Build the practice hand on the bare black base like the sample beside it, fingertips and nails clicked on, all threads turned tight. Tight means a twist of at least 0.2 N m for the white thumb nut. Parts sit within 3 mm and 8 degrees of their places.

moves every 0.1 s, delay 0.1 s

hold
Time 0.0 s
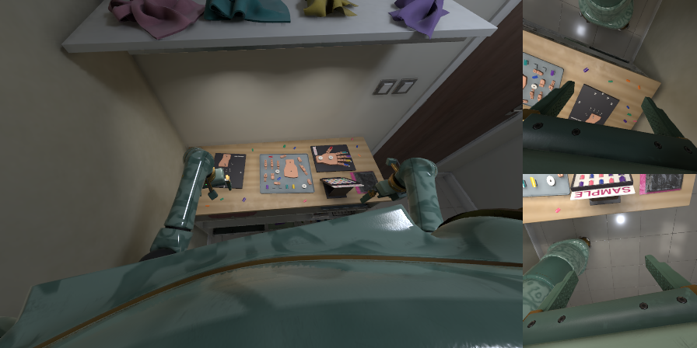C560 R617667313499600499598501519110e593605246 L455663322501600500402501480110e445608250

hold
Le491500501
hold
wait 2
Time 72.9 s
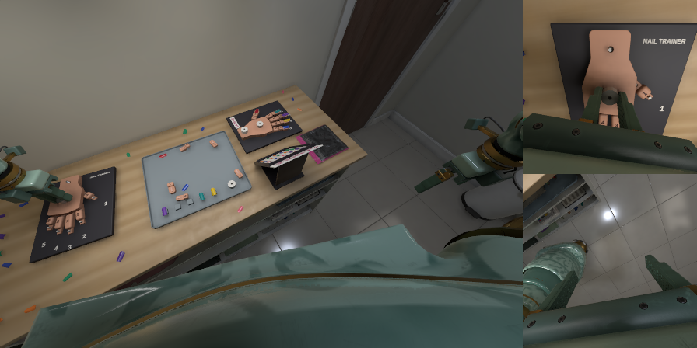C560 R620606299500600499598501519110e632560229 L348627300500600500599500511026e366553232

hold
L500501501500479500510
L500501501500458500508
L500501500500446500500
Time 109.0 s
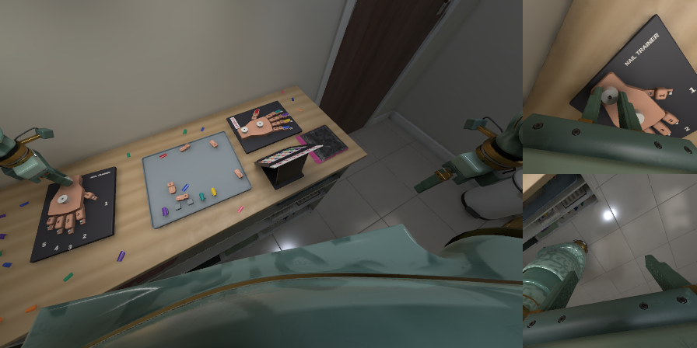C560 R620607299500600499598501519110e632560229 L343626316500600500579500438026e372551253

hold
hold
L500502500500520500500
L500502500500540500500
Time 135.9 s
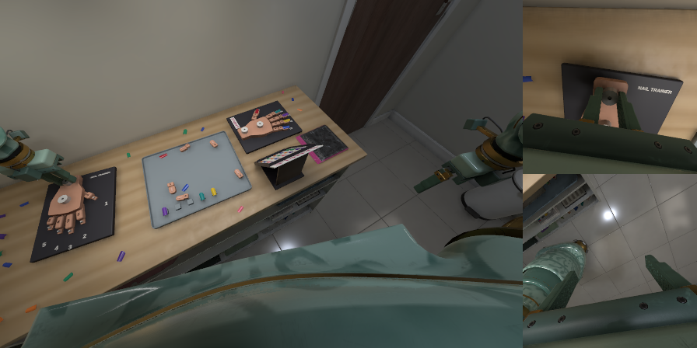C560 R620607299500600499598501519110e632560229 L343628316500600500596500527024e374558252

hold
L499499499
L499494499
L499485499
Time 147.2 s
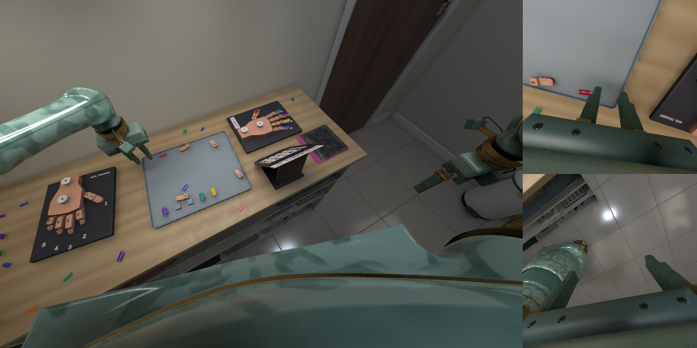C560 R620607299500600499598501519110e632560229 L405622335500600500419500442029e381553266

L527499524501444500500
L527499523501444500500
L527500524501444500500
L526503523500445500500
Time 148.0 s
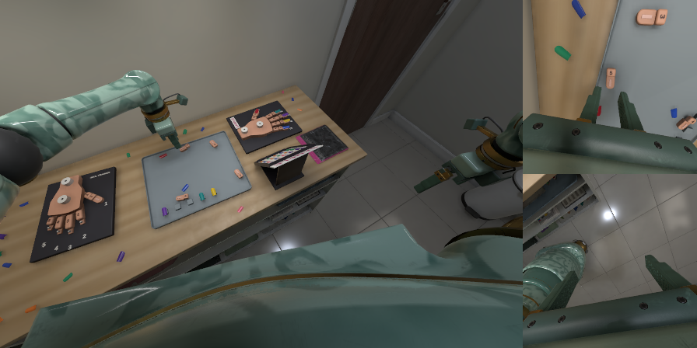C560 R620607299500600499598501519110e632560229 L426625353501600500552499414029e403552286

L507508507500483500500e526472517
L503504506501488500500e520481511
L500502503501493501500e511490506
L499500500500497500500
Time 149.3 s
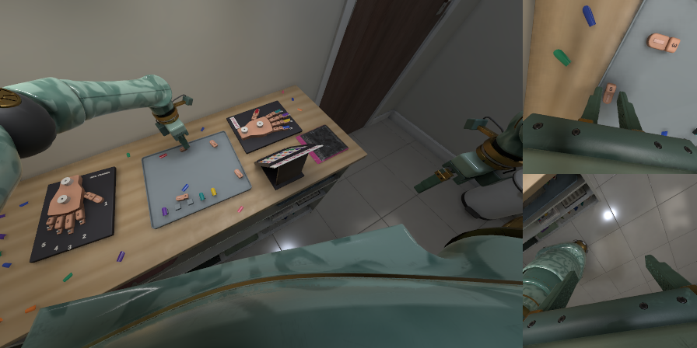C560 R620607299500600499598501519110e632560229 L430630356500600500562500422026e414542293

L500504500
L499506499
L500505499
L500503500500500500474
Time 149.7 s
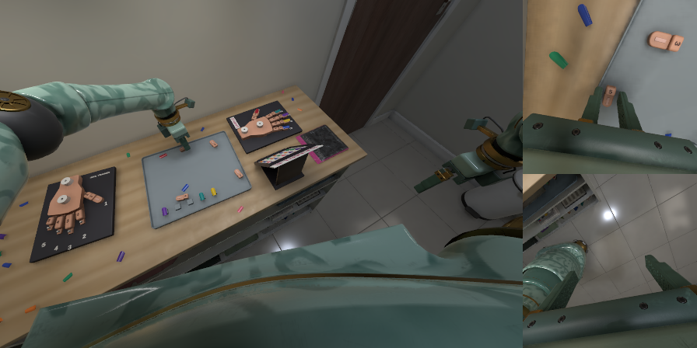C560 R620607299500600499598501519110e632560229 L430632356500600500561500421026e415544293

L500501500
hold
hold
L500498500
L500488500
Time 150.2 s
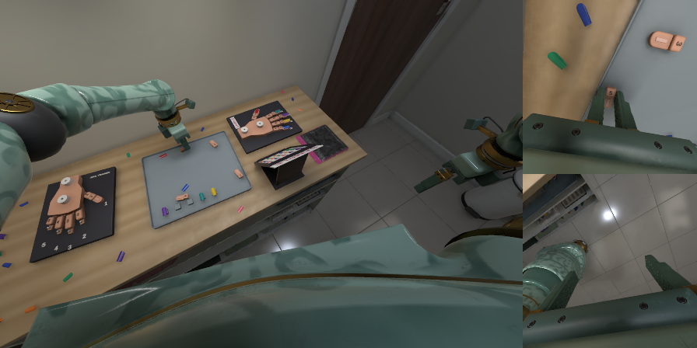C560 R620607299500600499598501519110e632560229 L430633356500600500561500421016e416544293

L499478499
L498476498500503499500
L496480496500508499500
L490483490500519500500e482482493
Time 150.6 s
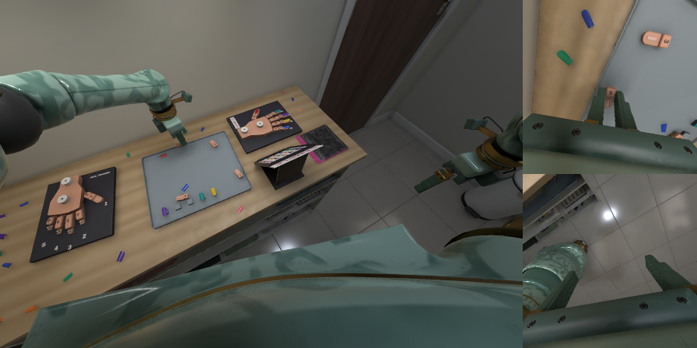C560 R620607299500600499598501519110e632560229 L429624355500600500557500418016e411538292

L482486483500532500500e474483488
L476491476500544500500
L471497471499551500500
L469500469499555500500
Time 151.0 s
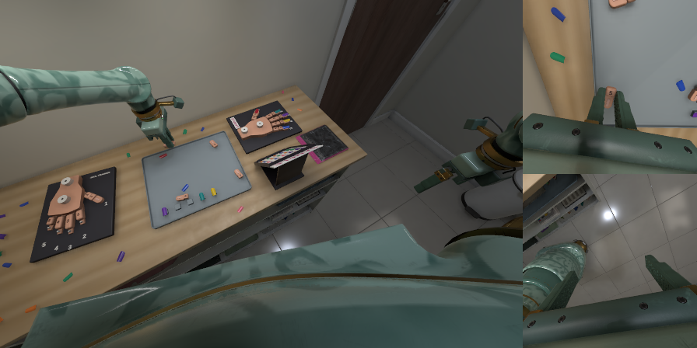C560 R620607299499600499598501519110e632560229 L421620348500600501511501401016e402533287

L469500470499557500500
L469500470499557500500
L468500470499557500500e470502468
L468499470500557500500
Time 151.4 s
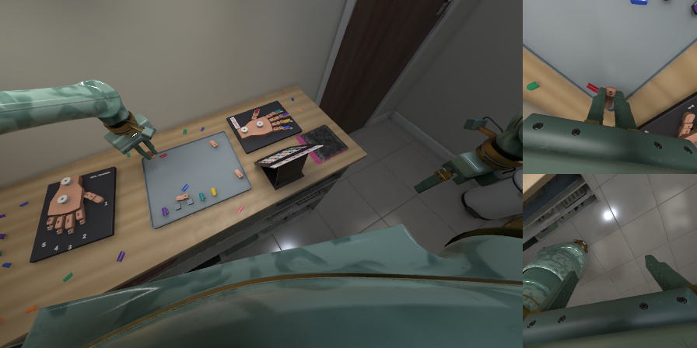C560 R620607299499600499598501519110e632560229 L407620335500600500434500425016e386534275

L469499470500557500500
L469500469499557500500
L468501469499557501500
L469500470499557500500
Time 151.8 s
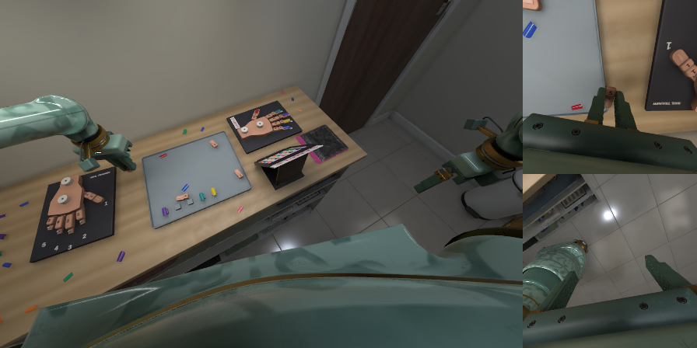C560 R620607299499600499598501519110e632560229 L392620321500600501400500510016e372537256

L469500470499557500500
L469500470500557500500e487501466
L469500469500557500500e489499467
L468499470500557500500
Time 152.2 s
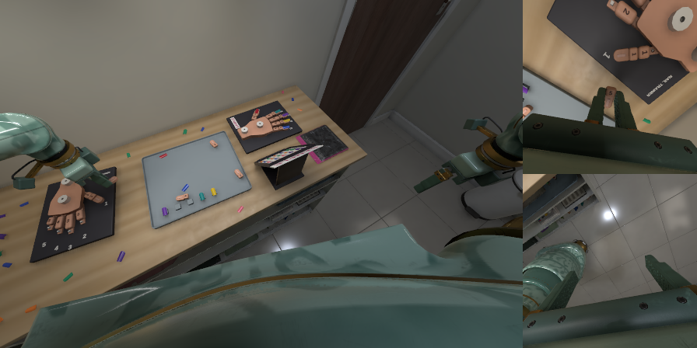C560 R620607299499600499598501519110e632561229 L380620310500600500433500574016e367538245

L468500470500557500500
L469500470500557500500
L469500469500557501500
L469500469500558501500
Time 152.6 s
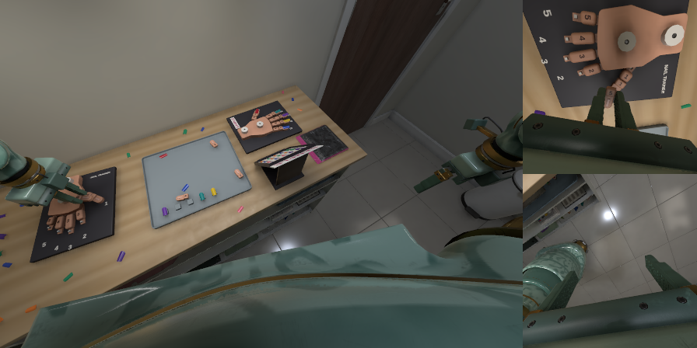C560 R620607299499600499598501519110e632560229 L367620297501600500510500600016e364539231

L469499470500558500500
L469500471500557500500
L470501471500555500500
L474507474500548501500
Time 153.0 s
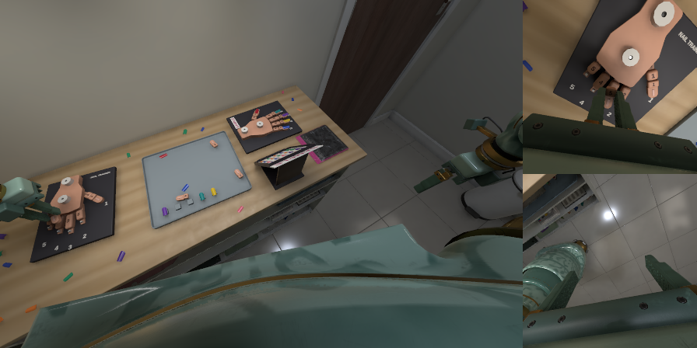C560 R620607299500600499598501519110e632560229 L352621283501600501586499551016e363538216

L478512479499539501500
L486511487499526500500
L493506494500514500500
L498503497
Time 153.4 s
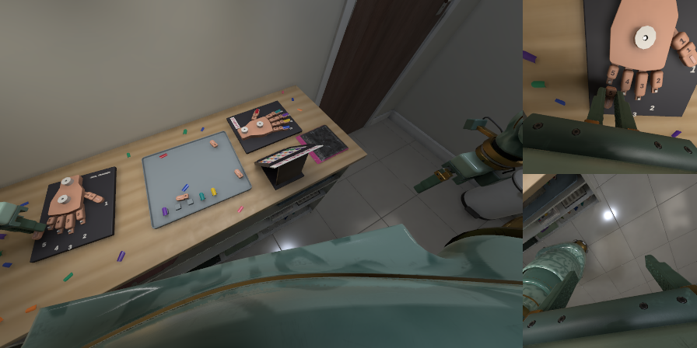C560 R620607299500600499598501519110e632560229 L345625277500600500599500513016e363538214

L500501499
L500501500
L500501500500501500500
hold
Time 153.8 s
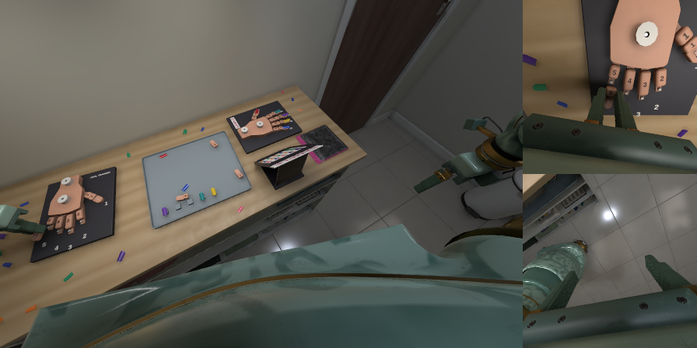C560 R620607299500600499598501519110e632560229 L345625277500600500599500512016e363538214

hold
L500499503
L499500505
L499504504
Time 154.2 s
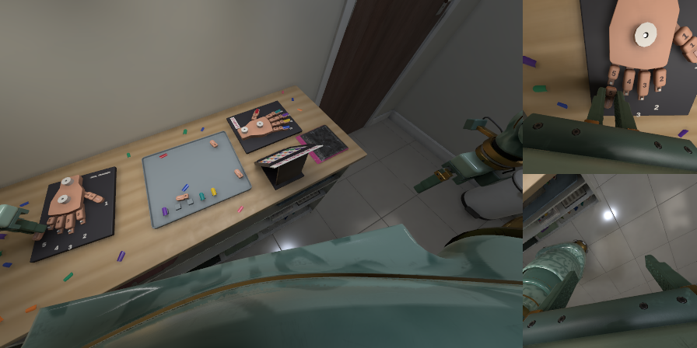C560 R620607299500600499598501519110e632560229 L345625278500600500599500511016e363538214

L500508501
L500508500
L500506500
L500504500
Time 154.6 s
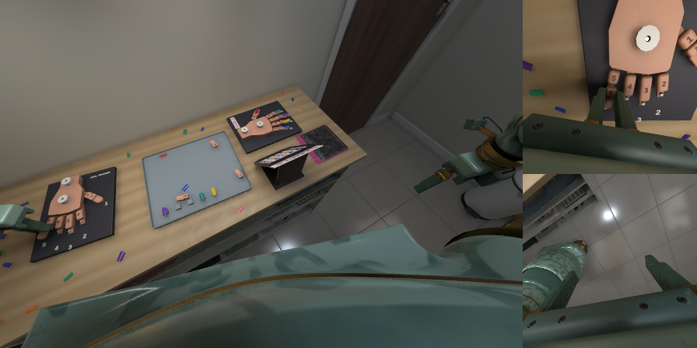C560 R620607299500600499598501519110e632560229 L345628278500600500599500511016e363539216

L500503501
L500502501
L500503500
L500503500
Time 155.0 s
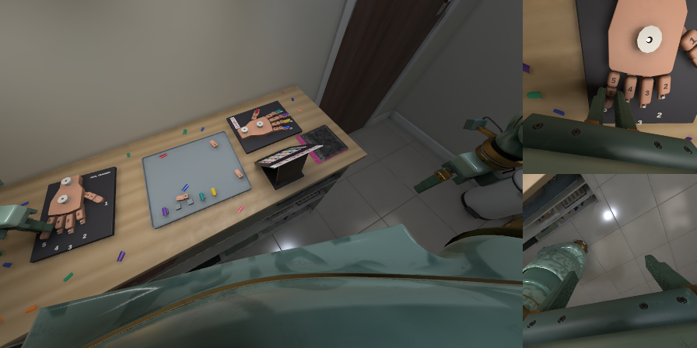C560 R620607299500600499598501519110e632560229 L345630279500600500599500511016e363540217

hold
L501501500
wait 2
L500503500
L500505500
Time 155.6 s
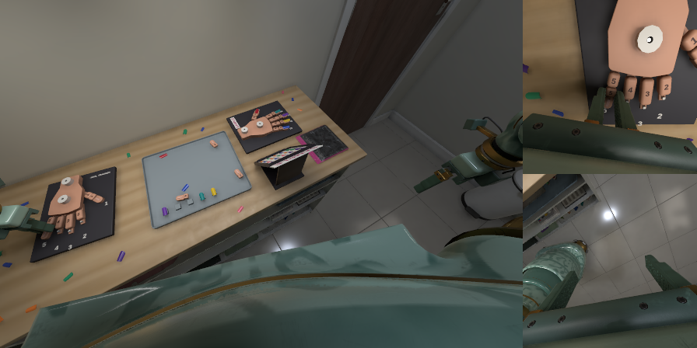C560 R620607299500600499598501519110e632560229 L345630279500600500599500511016e363540218

L500507499
L500510499
L500512499
L500514499
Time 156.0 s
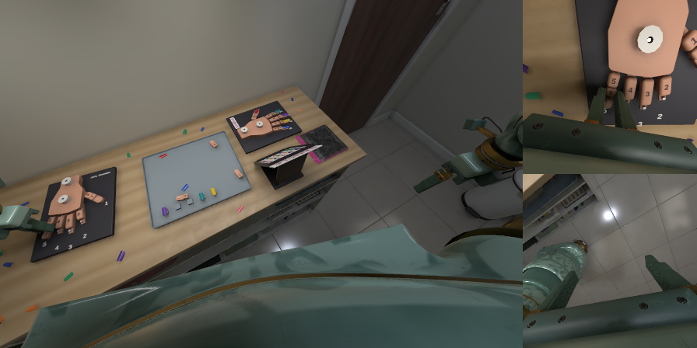C560 R620607299499600499598501519110e631561229 L344631279500600501599500511016e362540218

L500514499499500499500
hold
hold
L500509500499500499509
L500505500
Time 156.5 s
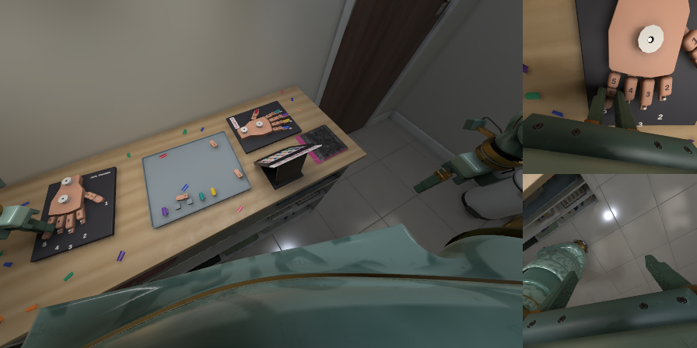C560 R620607299499600499598501519110e631561229 L344631279499600501599501512016e362540218

L500502500
L500497500500500500509
L500496500
hold
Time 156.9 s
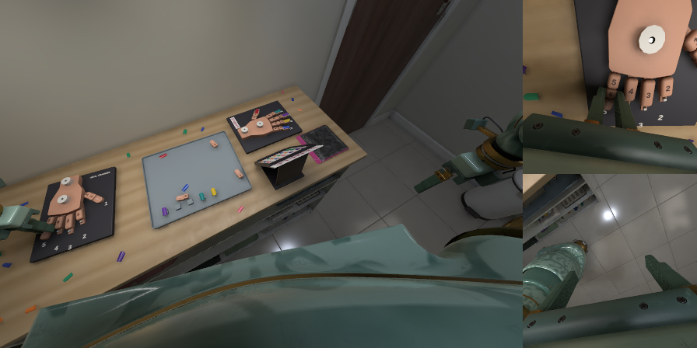C560 R620607299500600499598501519110e632560229 L345631279500600500599500512016e363540218

L500495500
L500493500
L500491500
L501491499500500500510
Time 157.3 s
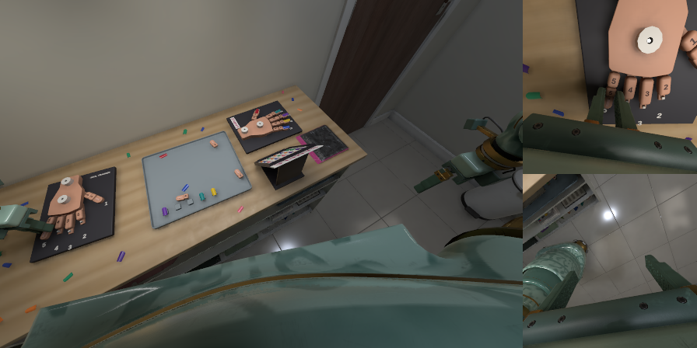C560 R620607299500600499598501519110e632560229 L345629279500600500599500512016e363540217

L501492499500500500503
L500495499
hold
L500499500
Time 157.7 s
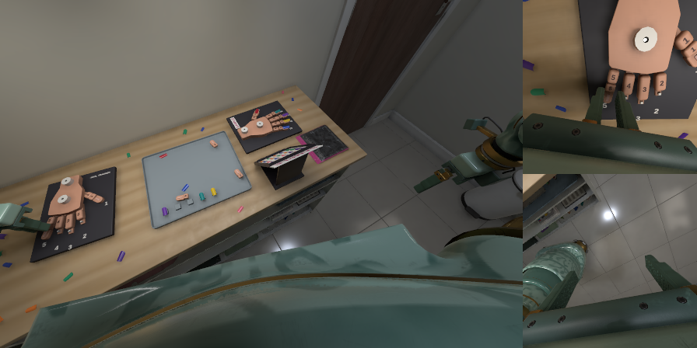C560 R620607299500600499598501519110e632560229 L345627279500600500599500512019e363539216

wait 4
L500496500
L500492500
L503491501
L509492502500499500481
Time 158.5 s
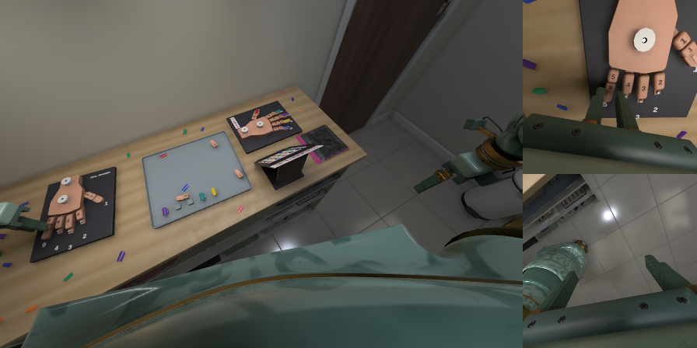C560 R620607299500600499598501519110e632560229 L345625279500600500599500511019e363539215

L522494506
L536495511500499500500
L551497515500499500500
L560499517500498500500
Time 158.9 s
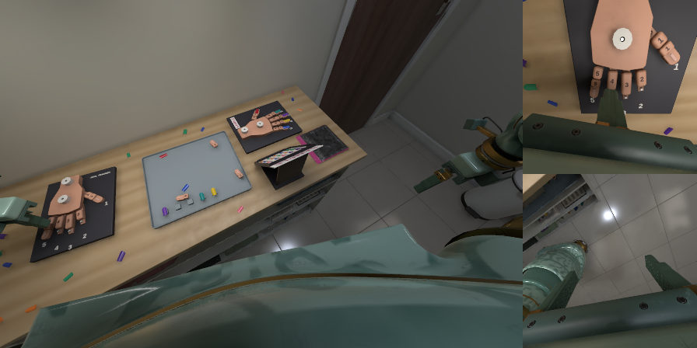C560 R620607299500600499598501519110e632560229 L356622282500600500599500513000e363539216

L564500518
L565500519500498499500
L565500519500498499500e502506533
L565500519500498500500
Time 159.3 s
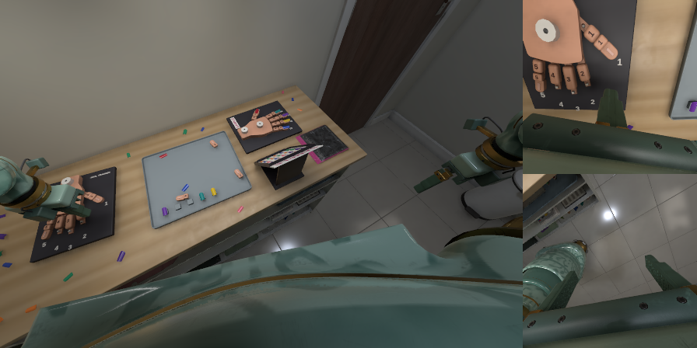C560 R620607299500600499598501519110e632560229 L384622289500600500599500516000e364541226

L565499519500498500500
L565500518500498499500
L565500518500498499500
L563501518500498499500e520507552
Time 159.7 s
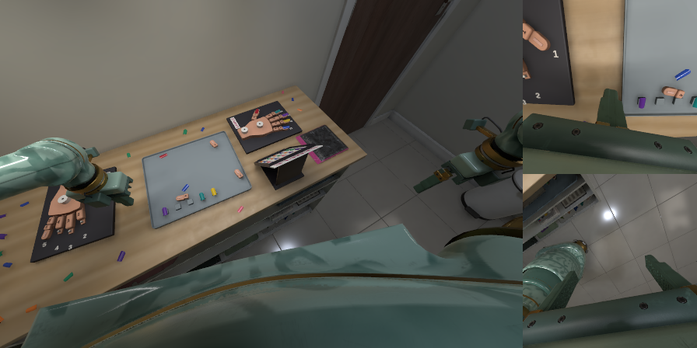C560 R620607299500600499598501519110e632561229 L411622297500600500598500518000e368546246

L555506516500498500500
L544510513
L528508507501499499500
L514504503
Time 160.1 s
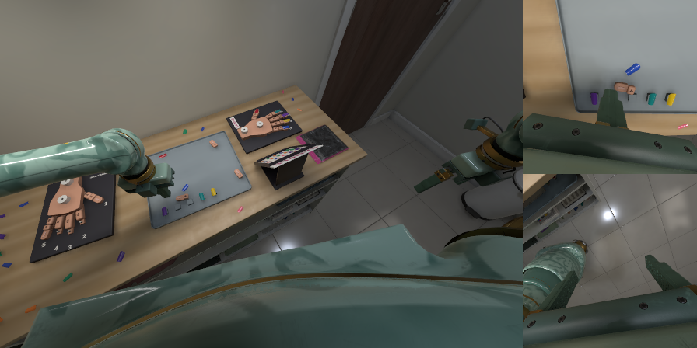C561 R620607299500600499598501519110e632560228 L431624302499600499598501520000e376548261

L505501501
L501501501500500500500
hold
hold
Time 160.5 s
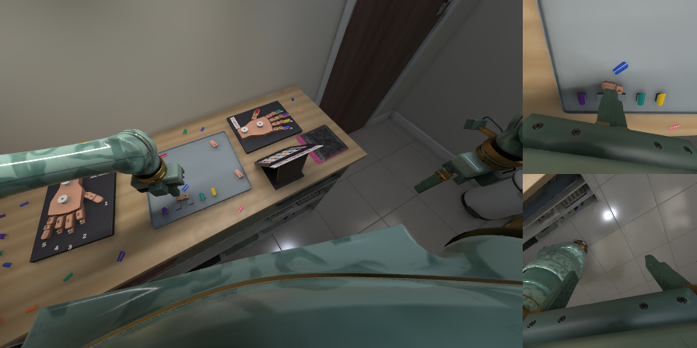C560 R620607299500600499598501519110e632560229 L435626304500600500598500520000e378549264

hold
hold
L498505498
L497510497500499500500
L497511497
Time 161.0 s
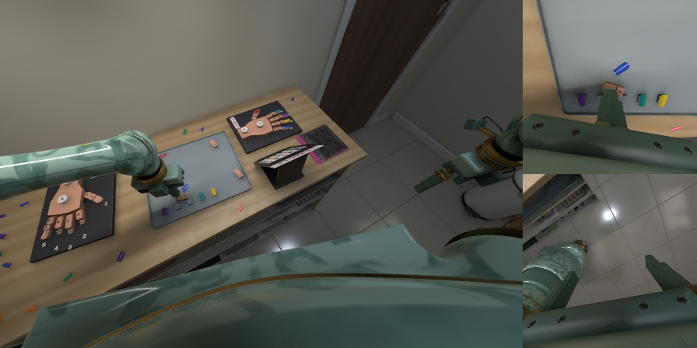C560 R620607299500600499598501519110e632560229 L435628303500600500598500521000e378551263

L499510499
L500509500
L501508500
L500505500
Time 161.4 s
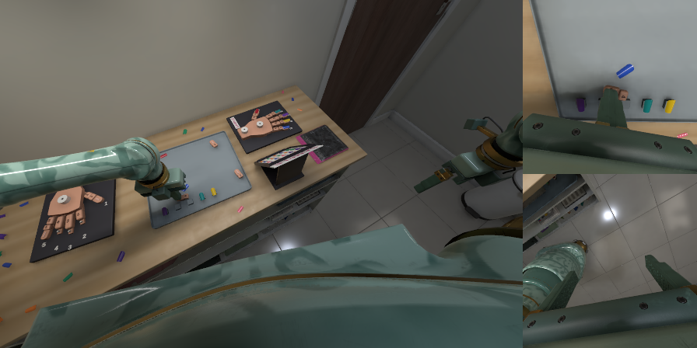C560 R620607299500600499598501519110e632560229 L434631303500600500598500521000e378552263

L500503500
hold
hold
L499502502
L499501504
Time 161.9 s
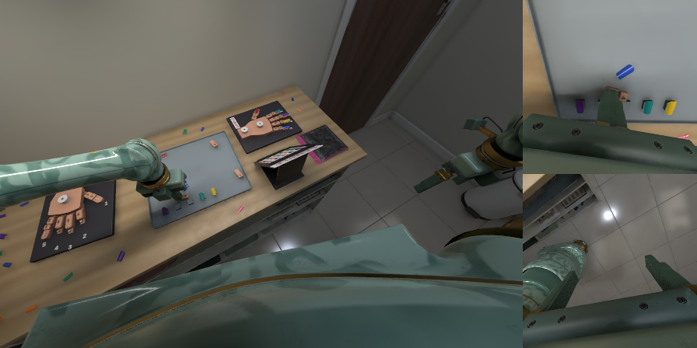C560 R620607299500600499598501519110e632560229 L435632303500600500598500521000e379553263

L499501506
L500501506
L500501505
hold
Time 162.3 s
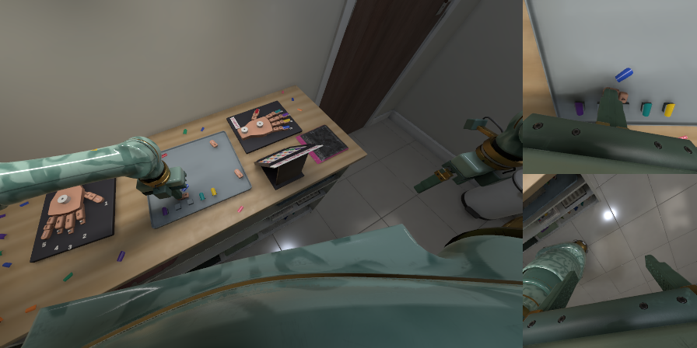C560 R620607299500600499598501519110e632560229 L434632305500600500598500521000e379553264

hold
hold
L500499500
L500497500
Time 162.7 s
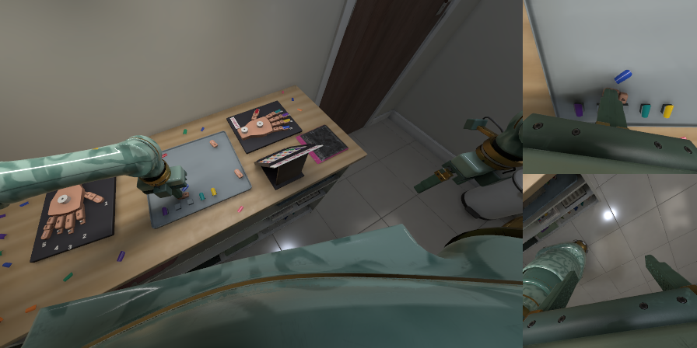C560 R620607299500600499598501519110e632560229 L434632305500600500598500521000e379553264

L500494500500503500500
L501491500500508500526
L501491501500521500500
L501494501500534500500
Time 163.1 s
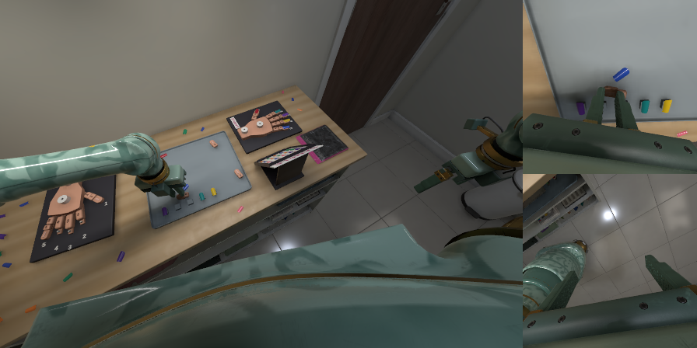C560 R620607299500600499598501519110e632560229 L435629305500600500599500512026e379552264

L502497500500547500500
L502499500500555500500
L502500500500558500500
L502500500500557500500
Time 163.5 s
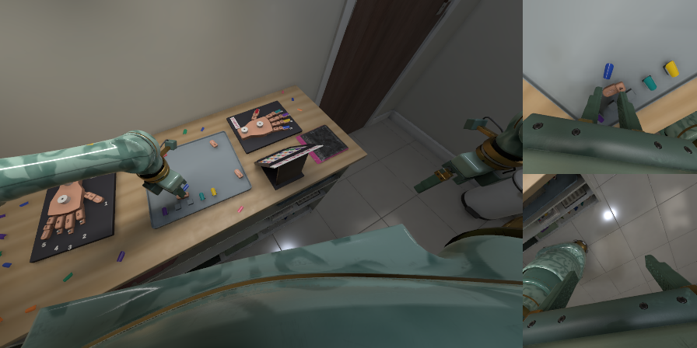C560 R620607299500600499598501519110e632560229 L435628306500600500583500445026e379552264

L502500500500551500500
L502500500500542500500
L501499500500528500500
L500499500500515500500
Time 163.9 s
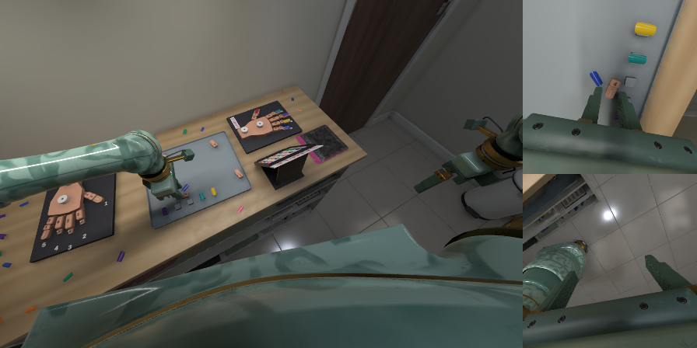C560 R620607299500600499598501519110e632560229 L436629306500600500529500404026e380554264

L500500500
L500501500
hold
hold
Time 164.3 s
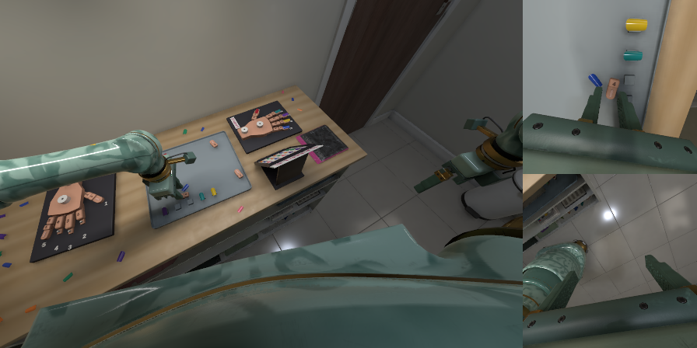C560 R620607299500600499598501519110e632560229 L436629306500600500522500402026e380554264

hold
L500502499500494500500
L501505498500488500500
L501507498500491500500
L500507499
